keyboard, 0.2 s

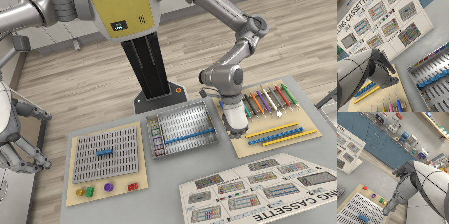R -329 326 136, 0 100 0, 21 0 -98, 104, tips 9 -10 133, 25 112 135, 7 113 135, -11 113 131. L 145 654 256, 4 100 1, -25 0 97, 4, tips 16 -36 134, 17 -65 136, 6 -47 81, -11 -44 71. Base. Camera 721, -13 87 48, 99 15 0

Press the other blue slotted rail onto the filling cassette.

L> d44 f1 s3 j1
